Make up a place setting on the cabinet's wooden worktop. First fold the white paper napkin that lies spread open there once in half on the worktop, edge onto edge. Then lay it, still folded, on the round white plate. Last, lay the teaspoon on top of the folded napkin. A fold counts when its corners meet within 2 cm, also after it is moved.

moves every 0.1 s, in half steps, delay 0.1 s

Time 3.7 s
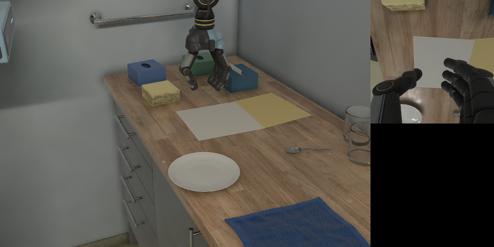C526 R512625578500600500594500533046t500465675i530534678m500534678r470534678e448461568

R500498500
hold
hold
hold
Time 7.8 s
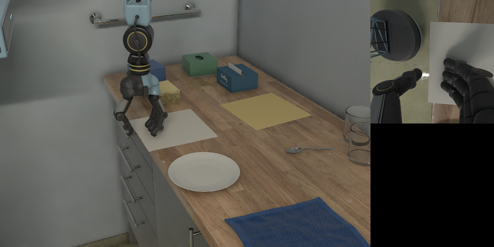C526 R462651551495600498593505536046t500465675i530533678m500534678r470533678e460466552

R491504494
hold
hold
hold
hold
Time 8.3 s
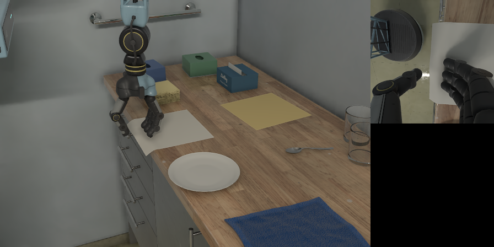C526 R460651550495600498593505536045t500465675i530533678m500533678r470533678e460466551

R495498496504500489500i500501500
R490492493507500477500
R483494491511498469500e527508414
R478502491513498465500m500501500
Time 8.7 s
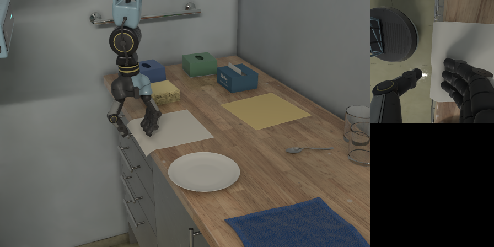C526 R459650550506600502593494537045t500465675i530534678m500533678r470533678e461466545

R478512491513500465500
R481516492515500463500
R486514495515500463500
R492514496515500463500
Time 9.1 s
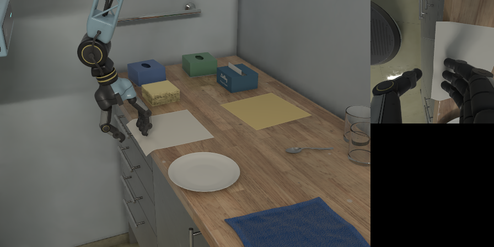C526 R455652548531595511588467535046t500465675i530534678m500534678r470533678e470476528

R497514500515500463500e542612453
R500514500515500463500e537624456
R503514500514500462500
R503516500514498462500
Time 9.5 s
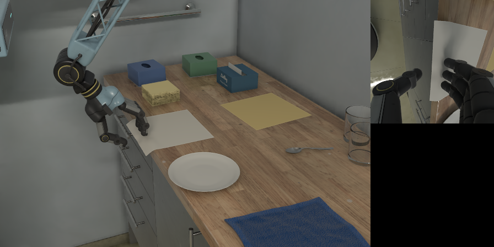C526 R455654548553582521577443530046t500465675i530534678m500534678r470533678e478497519

R504516502514498462500
R507512502513500465500
R518510507509500476500
R528508511506500488500
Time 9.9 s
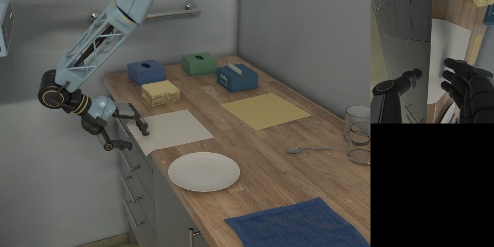C526 R457657549571565528560424524046t500465675i530534678m500534678r470533678e483523516

R537506515502500496500
R533502513
R520500507
R507500502
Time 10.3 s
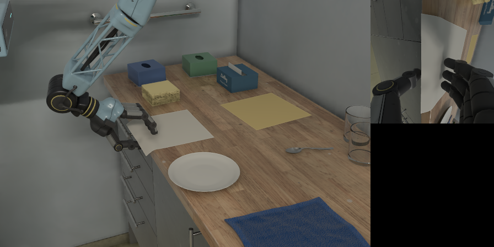C526 R464657552573562529558422523046t500465675i530534678m500534678r470533678e483524516

hold
hold
R497490500t500503500i500496500m500497500r500497500
R496478498t500504500i500495500m500495500r500495500
R496472498i500495500m500495500
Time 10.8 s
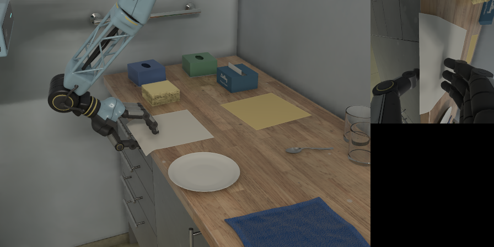C526 R464657552573562529558422523045t500465675i530533678m500533678r470533678e483522517

R496474498t500504500i500495500m500495500r500495500e496482491
R493484498t500504500i500495500m500495500r500495500
R492492496t500504500i500495500m500495500
R492496496t500504500i500495500m500495500r500495500
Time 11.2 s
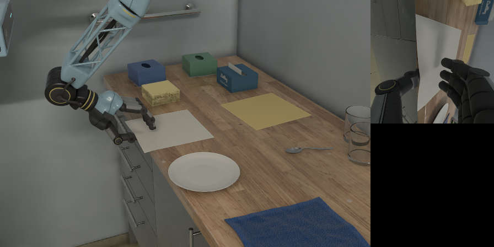C526 R463652551573562529558422523034t500470675i530527678m500527678r470527678e482518515

R492500496t500504500i500495500m500495500r500496500
R493502498t500504500i500495500m500495500r500496500
R493502498t500504500i500495500m500495500r500496500
Rt500504500i500495500m500495500r500496500
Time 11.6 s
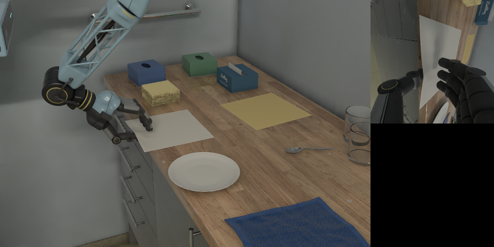C526 R461652551573562529558422523024t500474675i530521678m500521678r470522678e482519515

R497500500t500504500i500495500m500495500r500496500
Rt500504500i500495500m500495500r500496500
Rt500504500i500495500m500495500r500496500
Rt500504501i500495500m500495500r500495500
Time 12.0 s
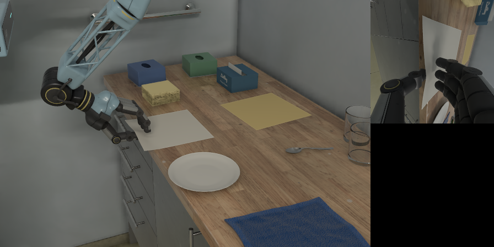C526 R461652551573562529558422523014t500478675i530515678m500516678r470517678e482520515

Rt500504501i500495500m500495500r500495500
Rt500504500i500495500m500495500r500495500
Rt500505500i500495500m500495500r500495500
Rt500505500i500495500m500495500r500495500
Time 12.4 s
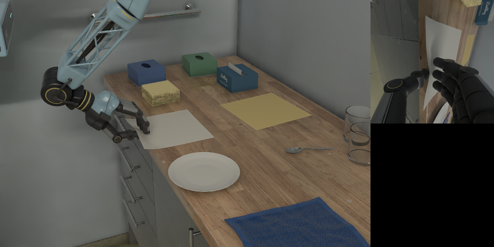C526 R461652551573562529558422523004t500483676i530510678m500510678r470512678e482520515

Rt500505500i500494500m500495500r500495500
Rt500506500m500495500r500495500
Rt500504500m500495499r500495500
Rt500504498r500499499
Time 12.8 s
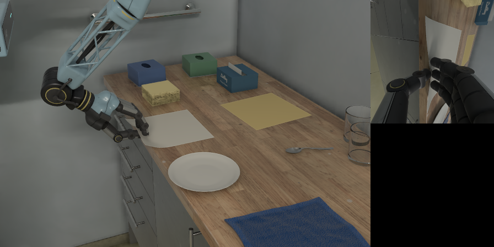C526 R461652551573562529558422523000t500486677i530504678m500508680r470506678e482520515

Rt500505498m500494498
hold
Rr500500501
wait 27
R503496500494500512500
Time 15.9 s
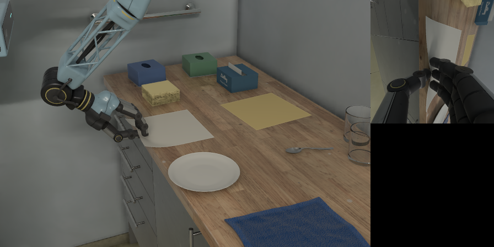C526 R461652551573562529558422523000t500486677i530502678m500508680r470504678e482520515

R506492501491500524500
R507488502489500531500
R505488504488500534500
R508488504487500535500
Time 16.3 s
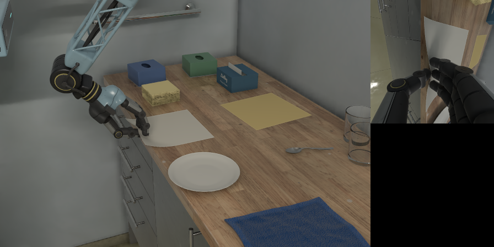C526 R461651551561575524570434528000t500486677i530502678m500508680r470504678e480505517

R509490506485502537500
R509490506485502537500
R511490504488500537500
R511490504488500537500
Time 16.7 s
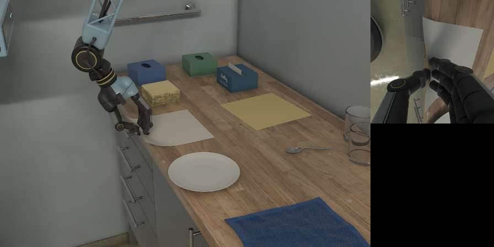C526 R463649551541590515584456533000t500486677i530502678m500508680r470504678e473481523

R512490503487500535500
R513490507485500537500
R514492509485500537500
R516494508487500535500
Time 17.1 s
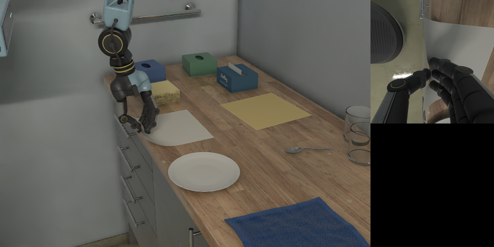C526 R465648552517598506591482536000t500486677i530502678m500508680r470504678e464466534

R516496508487500535500
R517496509487500535500
R520496510487500535500
R519496508485500534500
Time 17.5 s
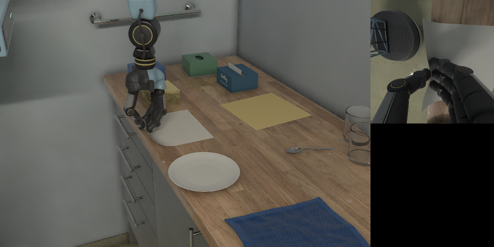C526 R467647553492600497593509537000t500486677i530502678m500508680r470504678e458463553

R519498505485500534500
R522500509485500534500
R524500509485500534500
R526498511487500535500e514564545
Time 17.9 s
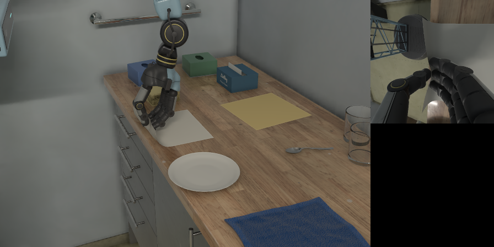C526 R471646555468594487587534534000t500486677i530502678m500508680r470504678e456470569

R526498511488500534500
R530498513487500530500
R534500512489500526500
R537500515493500520500
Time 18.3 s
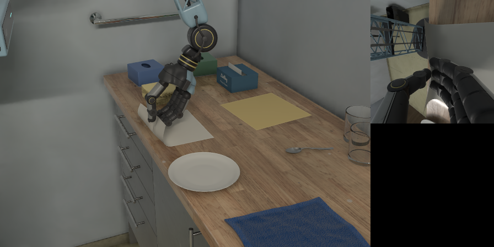C526 R476645557448583479577556530000t500486677i530502678m500508680r470504678e459484576

R539500515495500516500
R541500514
R539500515
R538498514502500499500
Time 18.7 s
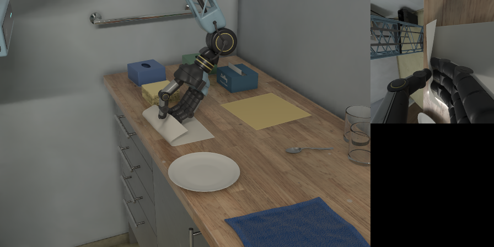C526 R484645560440576476571565528000t500486677i530502678m500508680r470504678e463494577

R538498514502500496500
R538500514502500493500
R538500516504500492500
R537498515504500492500
